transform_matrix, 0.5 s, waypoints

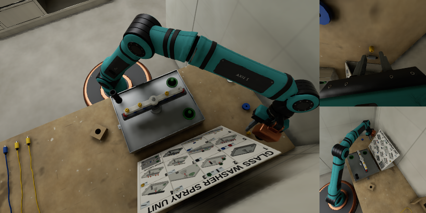R 707 610 45, 23 -32 -92, 80 60 0, 36. Camera 725 220 712, -36 6 -93, 29 95 -6
matrix: -0.548 0.804 0.231 0.707 0.739 0.595 -0.316 0.610 -0.391 -0.002 -0.920 0.045; gripper: 0.036

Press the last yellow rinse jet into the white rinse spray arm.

matrix: -0.549 0.804 0.231 0.707 0.739 0.595 -0.316 0.611 -0.392 -0.003 -0.920 0.016
